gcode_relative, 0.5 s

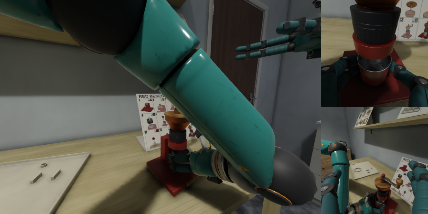R 488 -193 386, 11 99 -7, 99 -10 6, 126, tips 0 -75 146, 12 74 147, -12 74 147. L 537 -31 59, 77 47 -43, 51 -86 -1, 52, tips 0 35 145, 12 -35 147, -12 -34 147. Base. Camera 200 9 274, 99 9 -14, 9 -100 0

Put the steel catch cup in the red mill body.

T2 G91 G1 X9.0 Y7.5 Z0.5 A0.0 B0.0 C0.0 S37.5
